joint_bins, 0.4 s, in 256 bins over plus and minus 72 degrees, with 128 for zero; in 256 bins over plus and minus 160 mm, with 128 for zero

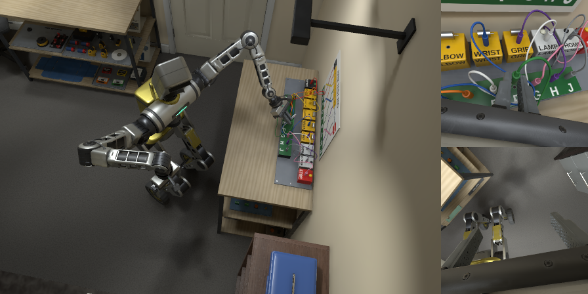R joints -7 126 30 107 -49 97 -148, 339 -319 334, 0 0 -100, 0 -100 0, 110. L joints -29 127 -11 113 8 -19 -56, 495 438 109, 74 10 -66, 13 -99 0, 11. Torso joints 323. Base. Camera 836 -627 1634, -30 39 -87, 77 64 3

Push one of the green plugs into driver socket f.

128 128 128 128 128 128 128 255 121 123 135 128 126 120 127 0 129 128 128 128
